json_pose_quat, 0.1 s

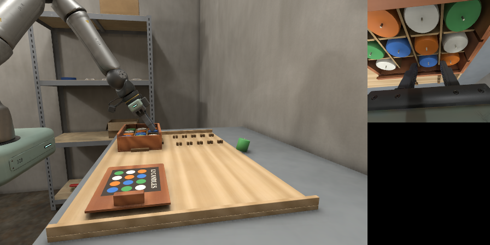R 473 223 869, 54 0 -84, 0 100 1, 46. Base. Camera 472 -553 1013, 16 97 -16, 99 -17 -1
{"arm": {"position": [0.473, 0.223, 0.869], "rotation": [0.282, 0.001, 0.959, 0.003], "gripper": 0.046}, "base": [0.000, 0.000, 0.000]}

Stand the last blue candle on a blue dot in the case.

{"arm": {"gripper": 0.052}}
